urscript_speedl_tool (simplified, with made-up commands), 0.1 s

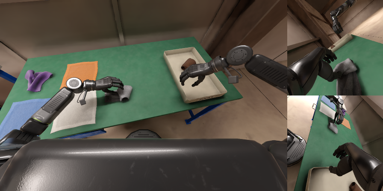R 249 434 313, -1 100 0, -97 -1 23, 40, tips 15 19 125, 21 74 126, 4 74 125, -12 75 121, -28 76 110. L -161 515 323, 54 83 15, -80 56 -21, 47, tips 15 -16 124, 21 -78 126, 4 -78 125, -12 -77 122, -28 -79 110. Base. Head 0 60. Camera 1407, 0 88 48, 100 0 0

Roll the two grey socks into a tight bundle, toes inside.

right: speedl(in_tool([0.000, 0.000, 0.000, 0.00, 0.00, 0.00]), a=5)
right: rq_move(149)
right: set_thumb([0.000, 0.000, 0.000])
right: set_index([0.000, 0.000, 0.000])
right: set_middle([0.000, 0.000, 0.000])
right: set_ring([0.000, 0.000, 0.000])
right: set_little([0.000, 0.000, 0.000])
left: speedl(in_tool([-0.002, -0.012, -0.036, -0.48, 0.02, 0.11]), a=5)
left: rq_move(124)
left: set_thumb([0.000, 0.000, 0.000])
left: set_index([0.000, 0.000, 0.000])
left: set_middle([0.000, 0.000, 0.000])
left: set_ring([0.000, 0.000, 0.000])
left: set_little([0.000, 0.000, 0.000])
set_base([0.000, 0.000, 0.00])
set_head([0.00, 0.00])
